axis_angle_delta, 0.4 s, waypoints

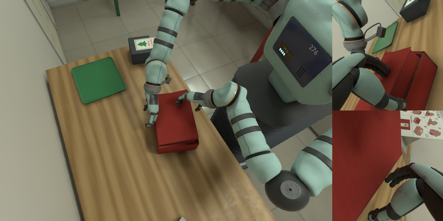R 573 -41 64, 41 2 -91, 3 100 3, 60, tips 12 3 105, 18 76 106, 3 76 105. L 405 -24 108, 11 -7 -99, -78 61 -13, 56, tips 13 -5 105, 18 -74 105, 3 -73 105. Base. Camera 628 311 759, -17 -45 -87, -96 28 5

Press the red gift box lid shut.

right position: 0.2 -0.2 1.4; rotation: -0.78 0.62 -0.02 0.1; gripper: 6.0; thumb: 0.0 0.0 0.0; index: 0.0 0.0 0.0; middle: 0.0 0.0 0.0
left position: 0.0 0.4 -0.8; rotation: 0.46 0.52 -0.71 11.0; gripper: 5.4; thumb: -0.1 0.1 -0.1; index: 0.0 0.2 0.1; middle: 0.0 0.0 0.0
base: 0.0 0.0 0.0
